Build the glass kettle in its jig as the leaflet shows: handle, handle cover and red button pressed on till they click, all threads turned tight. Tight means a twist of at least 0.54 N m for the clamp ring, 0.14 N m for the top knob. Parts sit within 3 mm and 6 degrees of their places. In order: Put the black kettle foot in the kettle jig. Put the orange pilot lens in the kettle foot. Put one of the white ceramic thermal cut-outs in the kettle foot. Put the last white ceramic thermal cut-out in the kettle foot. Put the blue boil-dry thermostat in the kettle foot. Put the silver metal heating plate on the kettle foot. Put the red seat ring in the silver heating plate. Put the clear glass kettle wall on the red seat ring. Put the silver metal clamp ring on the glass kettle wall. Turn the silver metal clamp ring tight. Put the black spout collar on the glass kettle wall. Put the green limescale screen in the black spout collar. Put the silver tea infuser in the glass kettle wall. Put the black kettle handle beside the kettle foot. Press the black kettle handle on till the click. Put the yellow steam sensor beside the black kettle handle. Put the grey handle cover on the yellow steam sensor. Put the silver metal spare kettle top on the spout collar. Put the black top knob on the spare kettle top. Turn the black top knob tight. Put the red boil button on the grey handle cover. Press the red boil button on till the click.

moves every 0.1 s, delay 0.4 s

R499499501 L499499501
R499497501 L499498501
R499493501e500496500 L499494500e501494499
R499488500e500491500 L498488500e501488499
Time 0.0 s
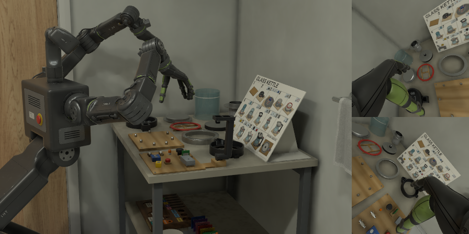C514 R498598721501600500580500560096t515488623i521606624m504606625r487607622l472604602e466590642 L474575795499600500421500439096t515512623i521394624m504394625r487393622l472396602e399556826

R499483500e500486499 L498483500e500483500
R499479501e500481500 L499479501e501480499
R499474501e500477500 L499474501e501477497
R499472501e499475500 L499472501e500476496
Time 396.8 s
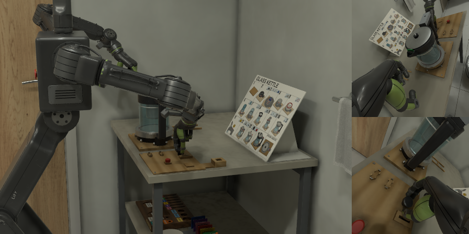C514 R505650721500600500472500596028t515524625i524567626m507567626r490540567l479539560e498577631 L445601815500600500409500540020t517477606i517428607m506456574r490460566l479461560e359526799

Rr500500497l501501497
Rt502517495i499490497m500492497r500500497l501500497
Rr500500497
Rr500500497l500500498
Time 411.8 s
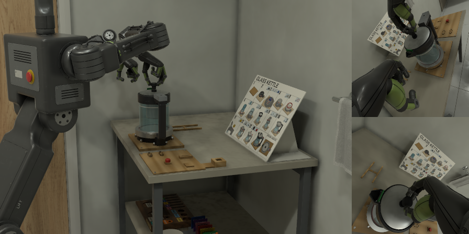C514 R477594777499600501599500510022t514529623i524566624m506565624r490543556l478542551e481540702 L445601815500600500409500541020t517477606i517428607m506456574r490460566l479461560e363579796

R500499497500449500500i500503500
R500498497501447500500
R500498498501447500500e526508467
R500498499501448500500
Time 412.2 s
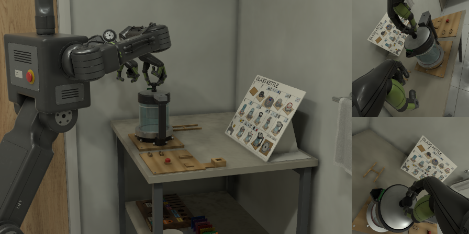C514 R477594777499600500597501522024t515527624i524567625m506565624r490543556l478542551e484542700 L445601815500600500409500540020t517477606i517428607m506456574r490460566l479461560e363579796

R500497499501451500500
R501498499501454500500
R501498499502457500500
R500498499502458501500
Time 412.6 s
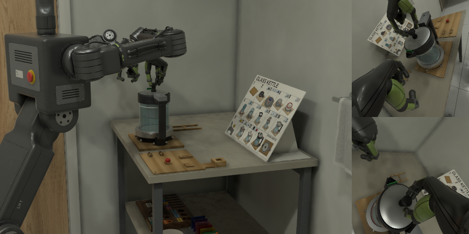C514 R478594776499600499555501583029t514525624i524570625m506568624r490543556l478542551e497544686 L445601815500600500409500541020t517477606i517428607m506456574r490460566l479461560e362579796

R501499499501458500500
R500499499501456500500t500498500e488511522
R500499499501455500500i500499500m500501500r500499501l500500501
R500498499501457500500l500499501
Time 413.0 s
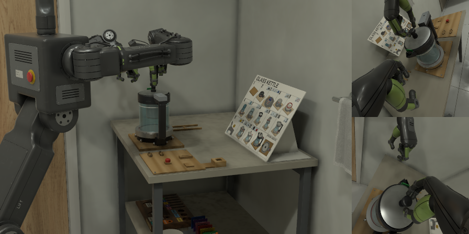C514 R478594776500600500490500599029t513525624i524570625m506568624r490543556l478542551e501551680 L445601815500600500409500540020t517477606i517428607m506456574r490460566l479461560e362579796

R500500499501461499500t501499500r500499502
R500499499501465499500t502503501i500497501m500497501r500498510l501497508
R499499498501477500500t502509501i500492501m500497501l501498508
R499499497500491500500i500496501m500497501
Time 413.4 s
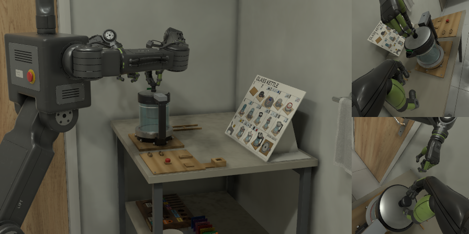C514 R478593777499600500433500574030t513524623i524570625m506568624r490543556l478542551e497556687 L445601815500600500409500540020t517477606i517428607m506456574r490460566l479461560e362579796

Rt500499500i500497500m500496500
R501500497500500499500t500502499i499495499m500499500
Rt501511497i498490497m500496498r500500499l500500499
Rt502524493i498486496m500492496r500500497l500500497
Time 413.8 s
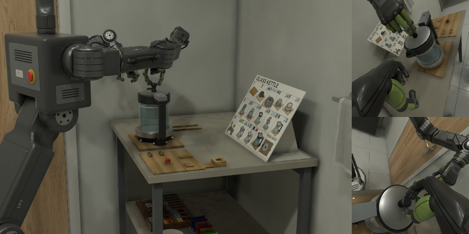C514 R478594777499600500406499534026t515526624i524567626m506567625r490540564l479539557e485555700 L445601815500600500409500540020t517477606i517428607m506456574r490460566l479461560e362579796

Rt503531489i498483494m499489495l501500497
R500499498500502500500r500500497
R500499498500513500500i497482494r500500497l501501498e514502487
R500500497500526500500t505526491i497484495m500491497l501501498
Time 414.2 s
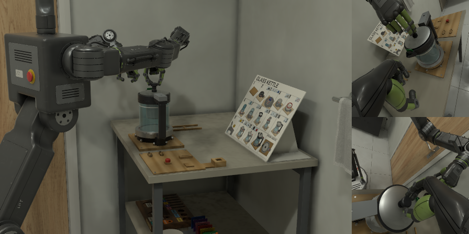C514 R478594777500600500405500532024t515527624i524566626m506564625r490540566l479539559e484555701 L445601815500600500409500541020t517477606i517428607m506456574r490460566l479461560e362579796

R500501496500534500500t506521493i497486496m500493498r500500497l500500498
R499502496500539500500t507524492i497485495m500492497r500500497l500500498e526501467
R499504497500543500500t507527490i497483495m500490496l500500498e522493469
R498504497500544500500t508528489r500501497l500501498e516486474
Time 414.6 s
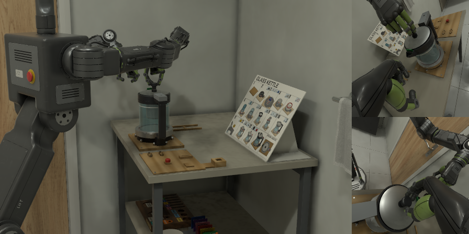C514 R478594777500600500408500540020t512529624i525566626m505563624r490540562l479539556e487555699 L445601815500600500409500541020t517477606i517428607m506456574r490460566l479461560e362579796

R498504498499543501500i497483494l500501498
R498505498499542501500
R498505498499542500500e499491501
R499504498499542500500r499501499l500501499e496506509
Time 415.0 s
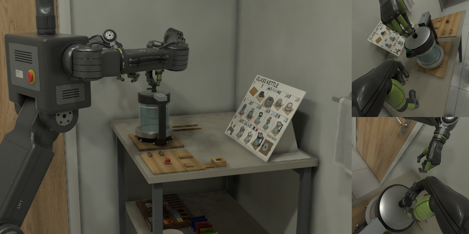C514 R478594777500600500443500582020t512529624i524566626m506563624r490540559l479540553e499555684 L445601815500600500409500541020t517477606i517428607m506456574r490460566l479461560e362579796

R499505499499545500500e491506517
R499505499498549500500e484496525
R499505500498552500500r500502499
R499505500498553499500
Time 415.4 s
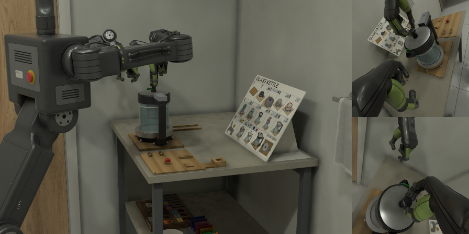C514 R478594776500600501502499600020t513529624i524565626m506563624r490541557l479541551e501547679 L445601815500600500409500541020t517477606i517428607m506456574r490460566l479461560e362579796

R499505500498553499500e467495538
R500505500498553500500t508529489e463497538
R500505499499540500500e470500529
R500505499499519500500
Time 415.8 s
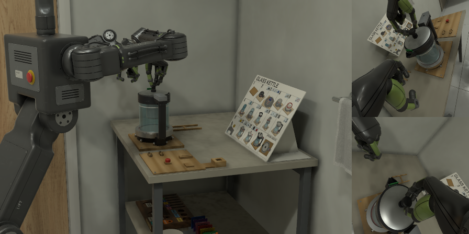C514 R478594776499600501566500575020t513528624i524565625m506562624r490542556l478542551e496546688 L445601814500600500409500541020t517477606i517428607m506456574r490460566l479461560e362580796

R500505498499505500500
hold
hold
R500502499t506520494i498489497m500494498
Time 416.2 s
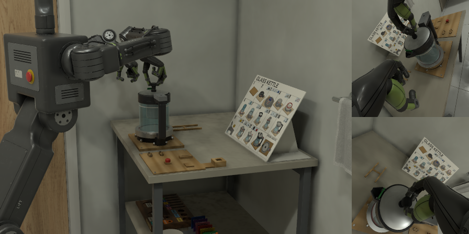C514 R477594777500600501599500515020t513528624i524565625m506562624r490543556l478542551e483544702 L445601815500600500409500540020t517477606i517428607m506456574r490460566l479461560e363579796

R500500499499496500500t501505499i500497499m500499499
R501499499499478500500t500498500i500501500m500501500
R501500498500459500500t500497500i500503500m500504500
R500499497501450500500t500495500i500506500m500506501r500499501l500500501e532501467
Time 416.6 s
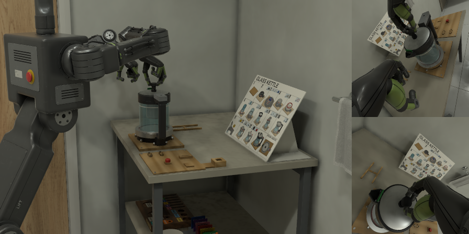C514 R477594777500600501599500510020t513528624i524565625m506562624r490543556l478542551e482544702 L445601815500600500409500541020t517477606i517428607m506456574r490460566l479461560e363579796

R499499497501448500500t501496500i500506500m500508501r500498504l500499504
R499498498500448500500t501497500i500503500r500499503l501497504
R500498498500447501500t501499500m500503501r500498506l500499504e520512473
R500498499501451501500r500499504e514508479
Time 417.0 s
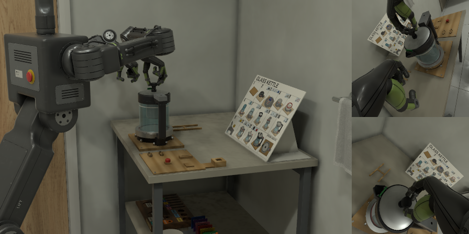C514 R478594777500600500592500539025t514525624i524567625m506564624r490543556l478542551e488544697 L445601815500600500409500541020t517477606i517428607m506456574r490460566l479461560e363579796

R501498499502455500500r500500504l500500502
R501498499501456500500r500501503
R501498499501458501500r500500502l501500502
R501498499501458501500r500500502
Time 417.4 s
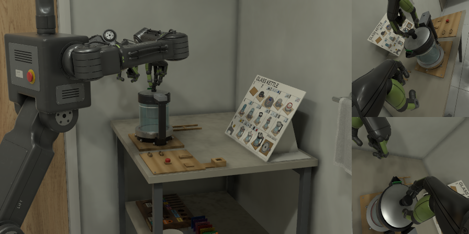C514 R477594776500600499538501592035t514522624i524572626m506571625r490541560l478539555e499547683 L445601815500600500409500541020t517477606i517428607m506456574r490460566l479461560e362579796

R500499499501456500500r500499501l500500502e489511520
R500499499501455500500r500499501
R500498499501457500500
R500499499501461500500l501500501
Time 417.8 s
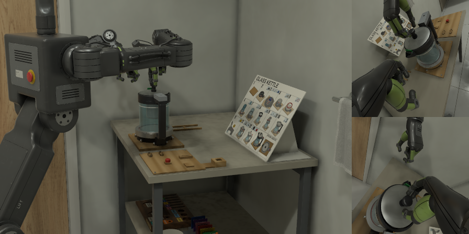C514 R478594776500600500475500597035t514522624i524572626m506571625r490541564l478540557e501553680 L445601815500600500409500540020t517477606i517428607m506456574r490460566l479461560e362579796

R500500499501465499500t501504500i500495500m500496500l501499501
R500499498501477499500i500496500m500498500
Rt501510498i499495499m500495499r500500499l500500499
R501499497t500504500i500494500m500495500r500500501l500500501
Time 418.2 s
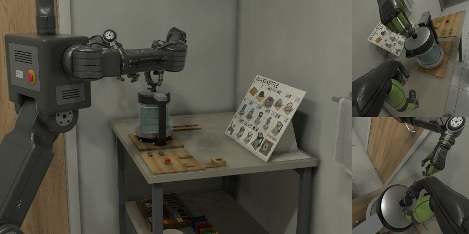C514 R478594777499600499422500563035t514522624i524572626m506571625r490540566l478540559e494556691 L445601815500600500409500541020t517477606i517428607m506456574r490460566l479461560e362579796

R501499497500500500500l500500501
Rt500502500i500498500m500499500r500500501l500500501
Rt501515496i499495498m500496498r500500497l500500498
Rt503525491i498490496m500491495l501500497
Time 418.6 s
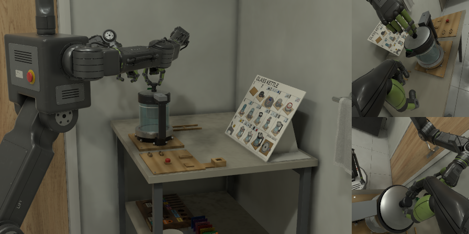C514 R478594777500600500406500533027t515526624i524568625m506568625r490540566l479539559e485555701 L445601815500600500409500540020t517477606i517428607m506456574r490460566l479461560e362579796

R499500498500502500500t503527490i498488495m500489495
R500500497500513499500t503526490i498485495m500487495r500500497l501501497e516502486
R500500497500526499500t503525491r500500497
R500501496500534500500l500500498
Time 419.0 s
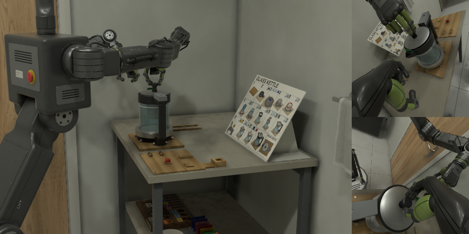C514 R478594777499600500405499533024t515527624i524566626m506566625r490540566l479539560e484555701 L445601815500600500409500541020t517477606i517428607m506456574r490460566l479461560e362579796

R499502496500539501500r500500497l500500498e526501467
R499504497500543501500e522493469
R499504497500544500500i497486496r500501497l500501498
R499504498499543500500
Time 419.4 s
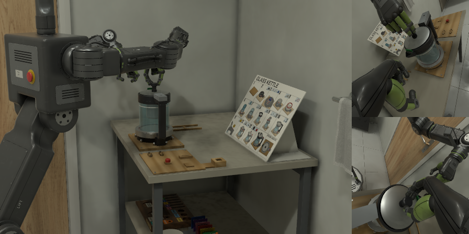C514 R478594777501600500413501550021t515529623i524566625m507566624r490540562l479540556e491556695 L445601815500600500409500540020t517477606i517428607m506456574r490460566l479461560e362579796

R499505498499542501500r500501498l500501498
R499505498499542500500e499490500
R499505498499543500500e496505508
R499505498499545500500t505526491r499501499l500501499e491506517
